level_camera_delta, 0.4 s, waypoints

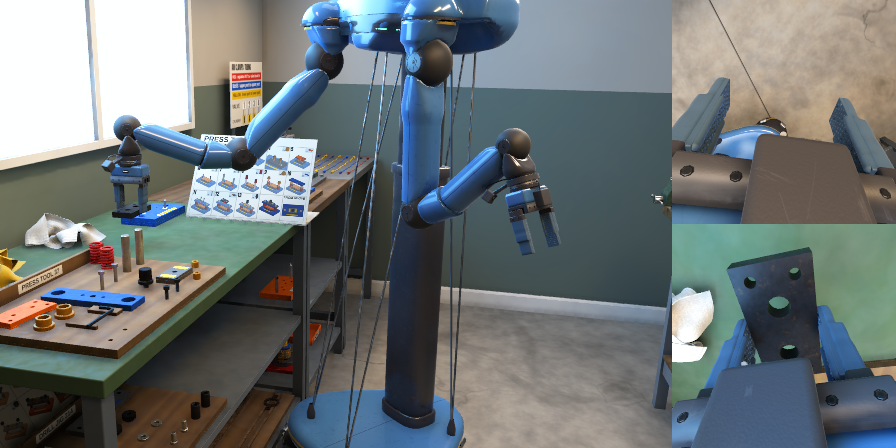R -571 416 1789, 0 100 0, 98 0 -18, 58. L 449 376 1341, 27 92 -30, -75 0 -66, 94. Base. Camera 1376, 0 24 97, 100 -2 0

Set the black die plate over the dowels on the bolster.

R501497497500500500490 L501502497500500500500 B479484494
